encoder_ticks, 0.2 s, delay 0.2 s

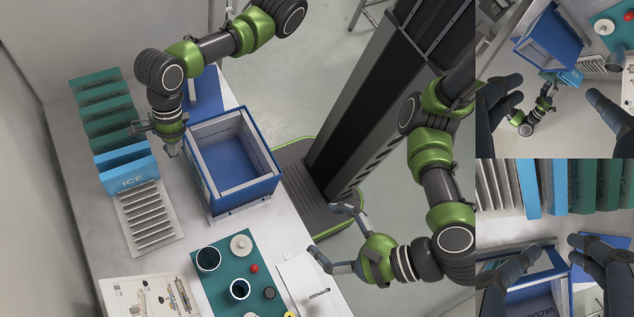R joints -19 24 80 21 -92 109, 600 -49 1032, 8 -29 -95, 0 -96 29, 31, tips 0 -25 146, 12 23 147, -12 24 147. L joints 51 -9 122 45 -93 -157, 391 322 1123, 27 -78 -56, 77 52 -36, 74, tips 0 46 146, 12 -45 147, -12 -45 147. Torso joints 808. Base. Camera 692 403 1823, -26 -37 -89, -90 43 9
1836,2321,2955,2282,997,3294,31,0,-25,146,12,23,147,-12,24,147,2626,1946,3441,2563,994,262,74,0,46,146,12,-45,147,-12,-45,147,808,0,0,2048

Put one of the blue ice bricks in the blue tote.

1922,2493,2608,2481,1149,3125,31,0,-25,146,12,23,147,-12,23,147,2627,1946,3442,2564,993,262,75,0,47,146,12,-45,147,-12,-45,147,808,0,0,2048
